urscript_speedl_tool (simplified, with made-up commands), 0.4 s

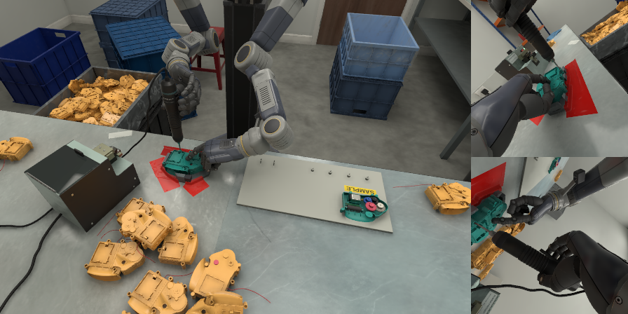R -159 423 603, -38 9 -92, 93 3 -38, 38, tips 17 21 124, 21 74 126, 3 73 125, -12 72 121, -28 76 109. L -76 592 544, -37 93 1, 93 37 -3, 0, tips 32 -78 95, 29 -110 122, 5 -40 64, -10 -37 59, -22 -37 54. Base. Camera 611, 0 71 70, 100 0 0

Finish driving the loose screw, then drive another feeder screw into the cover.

right: speedl(in_tool([0.012, -0.004, 0.002, 0.00, 0.00, 0.00]), a=5)
right: rq_move(201)
right: set_thumb([0.002, 0.028, -0.008])
right: set_index([-0.004, -0.020, -0.004])
right: set_middle([0.002, -0.006, -0.002])
right: set_ring([-0.001, 0.000, 0.000])
right: set_little([0.000, -0.017, 0.000])
left: speedl(in_tool([0.000, 0.000, 0.000, 0.00, 0.00, 0.00]), a=5)
left: rq_move(255)
left: set_thumb([0.000, 0.000, 0.000])
left: set_index([0.001, -0.004, -0.002])
left: set_middle([0.000, 0.000, 0.000])
left: set_ring([0.000, 0.000, 0.000])
left: set_little([0.000, 0.000, 0.000])
set_base([0.000, 0.000, 0.000])
